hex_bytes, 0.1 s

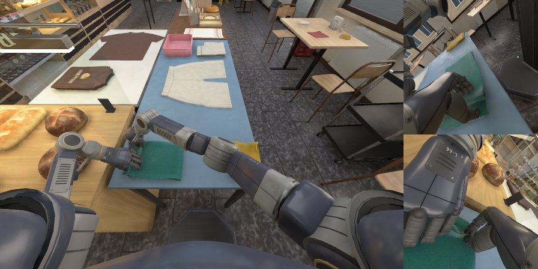R -316 588 357, 0 100 0, -97 0 25, 0, tips 16 32 125, 22 47 125, 6 48 126, -12 47 121, -27 49 109. L -323 593 234, 6 100 0, -99 6 -8, 43, tips 15 -18 124, 21 -76 125, 4 -75 125, -13 -76 122, -28 -78 109. Base. Head 0 54. Camera 614, 0 81 58, 100 0 0

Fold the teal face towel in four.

800800800800800800FFF80080080080080080080080080080080080080080080080080180F8008008008D0800800800800800800800800800800800800800800800800800800800800
